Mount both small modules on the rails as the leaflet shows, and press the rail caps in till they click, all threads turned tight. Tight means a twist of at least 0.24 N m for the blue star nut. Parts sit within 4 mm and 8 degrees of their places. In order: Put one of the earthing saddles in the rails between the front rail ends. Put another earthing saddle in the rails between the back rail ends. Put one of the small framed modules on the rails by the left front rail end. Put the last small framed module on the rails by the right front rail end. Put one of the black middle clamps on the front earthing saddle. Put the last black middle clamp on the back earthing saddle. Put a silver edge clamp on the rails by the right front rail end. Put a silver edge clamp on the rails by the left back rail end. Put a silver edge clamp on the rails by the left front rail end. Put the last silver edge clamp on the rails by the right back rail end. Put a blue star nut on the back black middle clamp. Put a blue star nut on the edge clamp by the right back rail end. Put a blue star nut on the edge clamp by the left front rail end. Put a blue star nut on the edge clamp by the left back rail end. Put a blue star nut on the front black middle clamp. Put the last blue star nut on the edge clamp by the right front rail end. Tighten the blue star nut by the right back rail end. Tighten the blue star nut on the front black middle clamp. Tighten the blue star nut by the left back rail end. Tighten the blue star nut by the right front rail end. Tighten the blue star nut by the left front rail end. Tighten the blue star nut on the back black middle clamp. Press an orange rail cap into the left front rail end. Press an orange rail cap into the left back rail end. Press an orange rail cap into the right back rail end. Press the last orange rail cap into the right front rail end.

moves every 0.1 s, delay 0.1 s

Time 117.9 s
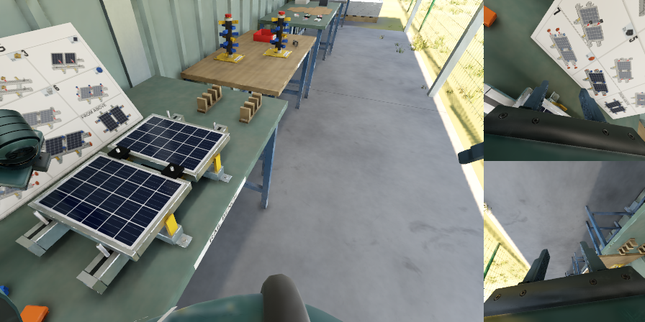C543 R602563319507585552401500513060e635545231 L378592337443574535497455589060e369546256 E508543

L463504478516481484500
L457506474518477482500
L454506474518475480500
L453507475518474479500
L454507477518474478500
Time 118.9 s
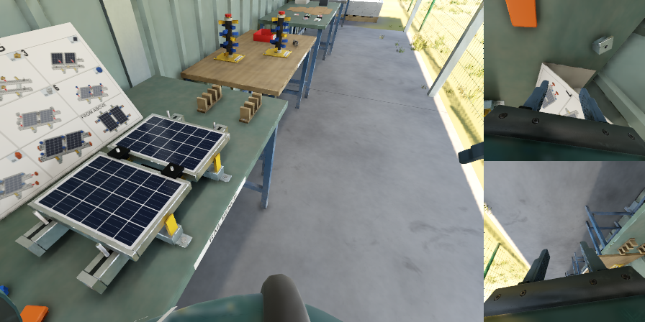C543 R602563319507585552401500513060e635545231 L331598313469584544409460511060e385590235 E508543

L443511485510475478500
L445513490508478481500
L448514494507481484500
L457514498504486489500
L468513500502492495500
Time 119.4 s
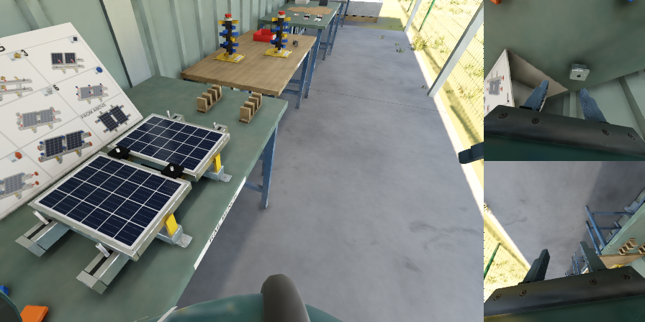C543 R602563319507585552401500513060e635545231 L303606307482585549405497470060e379581246 E508543

L481509501500496499500
L491503501
hold
hold
L500501500
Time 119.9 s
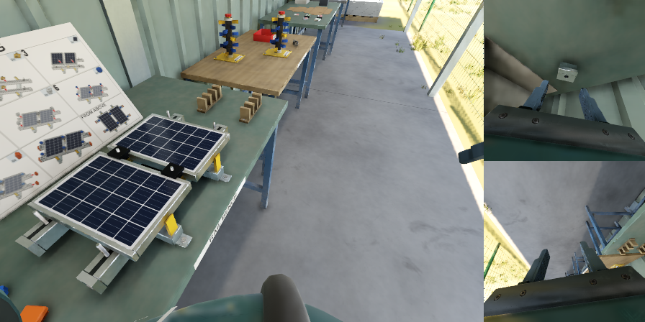C543 R602563319507585552401500513060e635545231 L297609308482585549406500465060e375573252 E508543

L498512503500501501500
L497523505
L497527507
L497524506
L498515504
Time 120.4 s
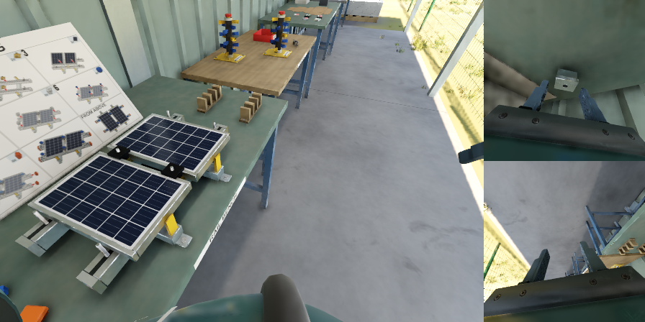C543 R602563319507585552401500513060e635545231 L296618310482585549406500466060e375573254 E508543

L499506502
hold
L500500500
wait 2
L500500500500500500460
L500500500500500500460
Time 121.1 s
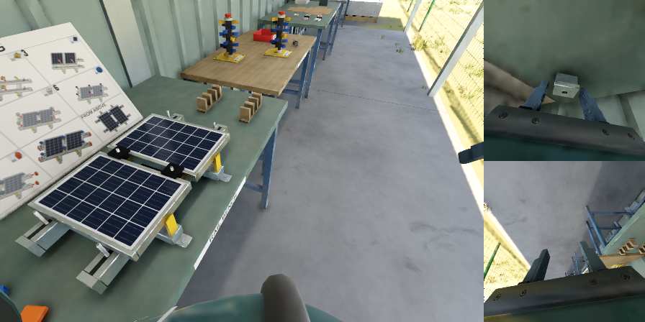C543 R602563319507585552401500513060e635545231 L295621311482585549406499466060e375572256 E508543

L500500500500500500460
L500500500500500500460
L500500500500500500460
hold
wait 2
L509490499
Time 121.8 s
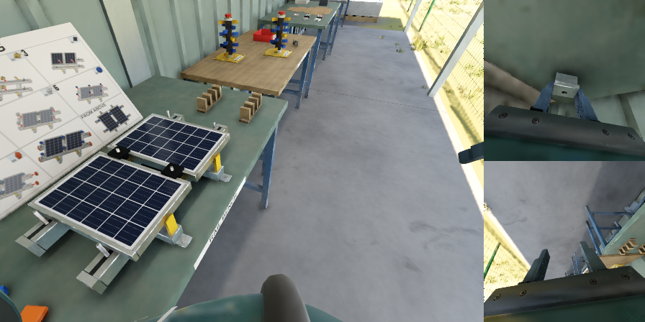C543 R602563319507585552401500513060e635545231 L295621311482585549406499466040e375572256 E508543

L520480499
L532474499
L541473501
L550473503501501500500
L556474506500503499500
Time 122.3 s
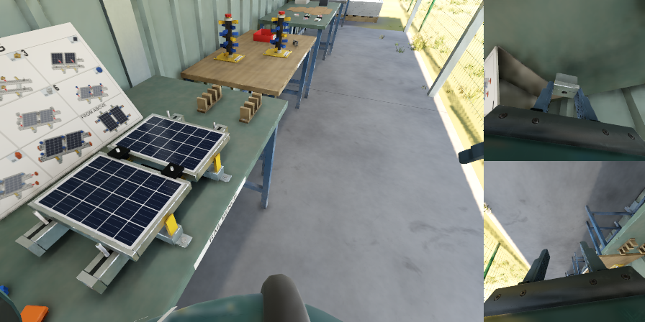C543 R602563319507585552401500513060e635545231 L307611311481585549406499465040e380584247 E508543

L560475510500504499500
L561477513499506499500
L562479515499507499500
L562481516499507499500
L562482518499507499500e500500496
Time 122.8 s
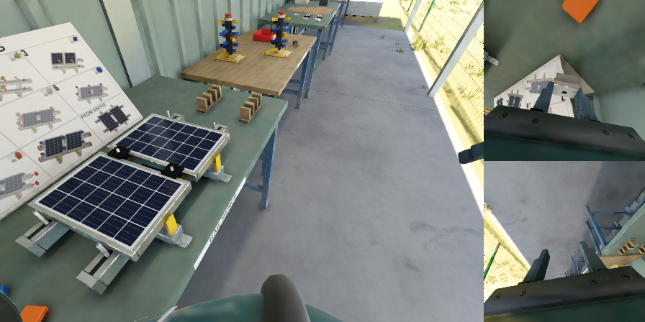C543 R602563319507585552401500513060e635545231 L337599315485586549404499472040e388594243 E508543

L562483520499508499500e489488488
L562485522499509499500e485483491
L562486524500509499500e484481500
L561487526500509499500e486483511
L561489527500510499500
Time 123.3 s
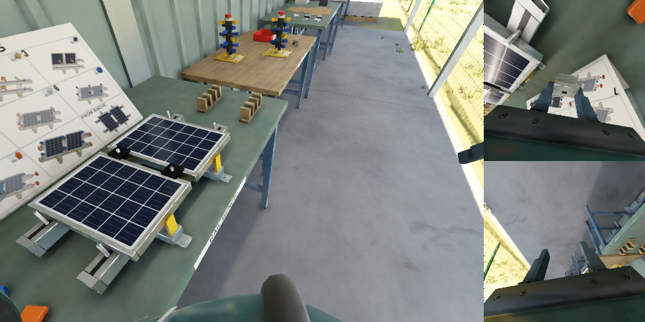C543 R602563319507585552401500513060e635545231 L369591326491587549401498485040e384589240 E508543

L561489528500510499500
L560490530500510499500
L559491531500509499500
L559492532500509499500
L558493534501510499500e502481545
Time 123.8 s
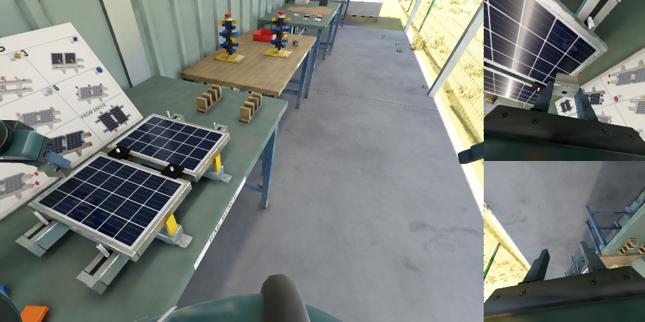C543 R602563319507585552401500513060e635545231 L401586340500587549400499502040e379580255 E508543

L556494536501510499500e515494550
L556496537501509499500e527505553
L556497538501509499500
L556498540502509499500
L554498541502509500500
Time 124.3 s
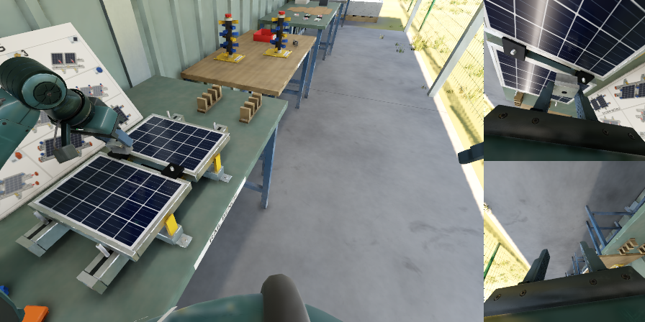C543 R602563319507585552401500513060e635545231 L430584358509587548402500518040e388577280 E508543

L553500542502508500500
L552501543502508500500
L551503544502507500500
L549505545502507500500
L547507545502506500500
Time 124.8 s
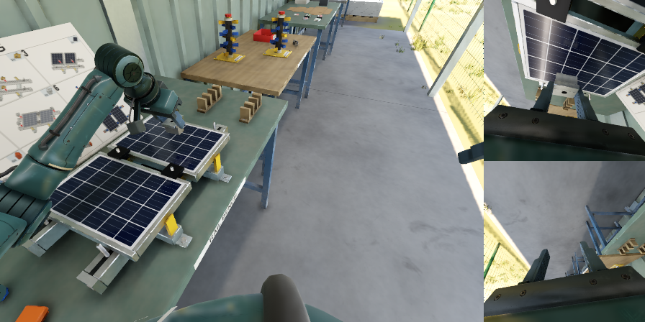C543 R602563319507585552401500513060e635545231 L457584379517586548405500532040e410577301 E508543

L544509545502505500500
L536510539
L525511529501502500500
L513507517
L505503508
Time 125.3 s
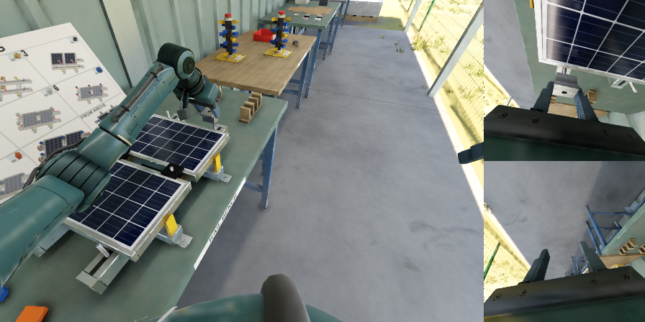C543 R602563319507585552401500513060e635545231 L477590399520585548408500539040e431571312 E508543

hold
hold
hold
L500500501
L501502503500499500500
L501504503499499500500
